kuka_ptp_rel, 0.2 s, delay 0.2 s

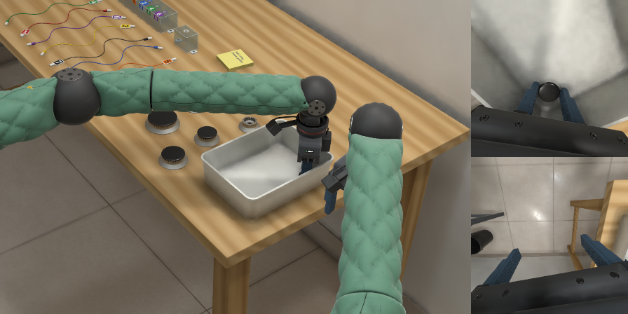R joints 113 68 -100 100 -80 100 -148, 736 -503 184, 0 0 -100, 0 100 0, 110. L joints 91 -9 -89 42 89 -91 -5, 952 -246 17, 0 0 -100, 83 56 0, 39. Torso joints 471. Camera -206 -969 1150, 61 49 -63, 65 -76 4

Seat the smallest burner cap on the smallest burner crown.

L: PTP_REL {A1 0.48, A2 0.04, A3 0.40, A4 0.08, A5 0.08, A6 -0.56, A7 0.04}
L: GRIP(29.1)
